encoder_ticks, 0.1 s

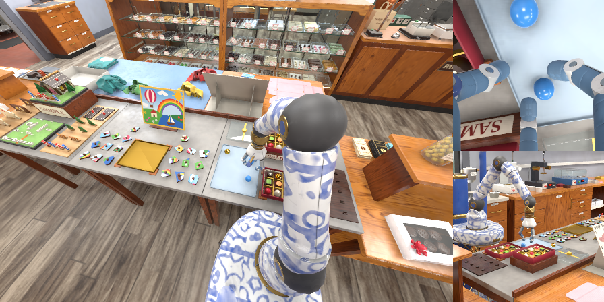R joints -28 26 -11 115 7 39 -33, 447 133 63, -1 -1 -100, 70 71 -1, 42, tips 0 -29 146, 25 15 147, -25 15 147. Torso joints 525. Base. Camera 12 169 713, 59 14 -80, 23 -97 0
1731,2347,1928,3360,2127,2496,1677,42,0,-29,146,25,15,147,-25,15,147,525,0,0,2048

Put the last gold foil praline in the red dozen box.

1696,2403,1941,3259,2130,2536,1729,42,0,-29,146,24,15,147,-25,15,147,525,0,0,2048
